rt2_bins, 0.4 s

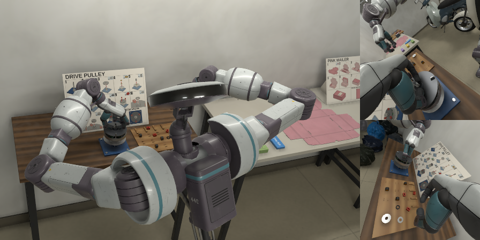R 595 -417 155, 0 0 -100, 73 69 0, 7, tips 24 39 134, 26 77 135, 9 54 92. L 672 -96 108, -1 -6 -100, 49 87 -6, 9, tips 25 -37 133, 27 -77 135, 9 -56 79. Camera -622 759 1326, 58 -57 -59, -62 -77 13

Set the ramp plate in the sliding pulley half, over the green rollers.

0 128 128 128 128 128 128 240 128 128 128 128 128 128 128 128 128 128 128 127 128 128 128 255 128 128 129 128 129 127 128 128 128
